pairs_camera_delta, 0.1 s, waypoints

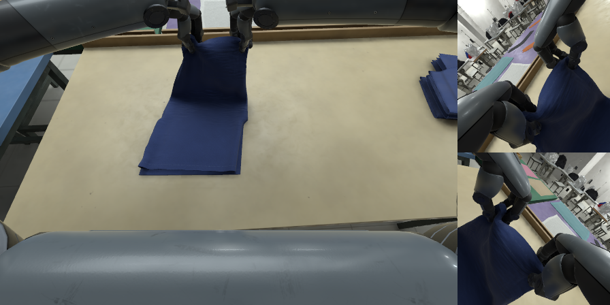R 35 -286 530, 2 52 85, -38 -78 49, 0, tips 16 46 120, 25 60 125, 6 60 124, -13 54 121. L -100 -286 529, -1 49 87, -43 78 -45, 0, tips 18 -44 121, 25 -60 125, 6 -59 124, -13 -54 121. Base. Head 0 62. Camera 511, 0 -47 -88

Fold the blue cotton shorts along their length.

R: position x=+2 y=+16 z=-20 rotation rx=+0.6 ry=+0.2 rz=+0.3 thumb thumb_x=+4 thumb_y=+21 thumb_z=-11 index index_x=-2 index_y=-18 index_z=-7 middle middle_x=+0 middle_y=-9 middle_z=-4 ring ring_x=+0 ring_y=+0 ring_z=+0 | L: position x=-2 y=+16 z=-19 rotation rx=-0.2 ry=+0.2 rz=+0.1 thumb thumb_x=+3 thumb_y=-22 thumb_z=-11 index index_x=-1 index_y=+18 index_z=-8 middle middle_x=+0 middle_y=+9 middle_z=-4 ring ring_x=+0 ring_y=+0 ring_z=+0 | base forward=+0 left=+0 turn_left=+0.0 | head pan=+0.0 tilt=-0.3
